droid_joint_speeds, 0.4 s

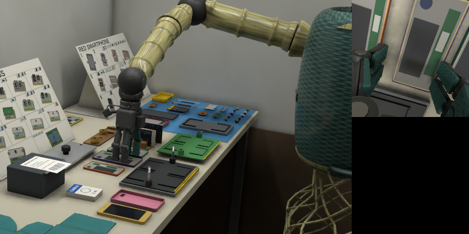R joints 103 8 65 92 103 63 -89, 712 181 832, 2 7 -100, -22 -97 -7, 75. Torso joints 594. Base. Camera 373 1862 1494, 11 -95 -30, -99 -13 7

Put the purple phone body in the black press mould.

[0.01, -0.04, -0.04, -0.04, 0.05, 0.11, 0.00, 0.33, 0.000, 0.000, 0.000, 0.000]
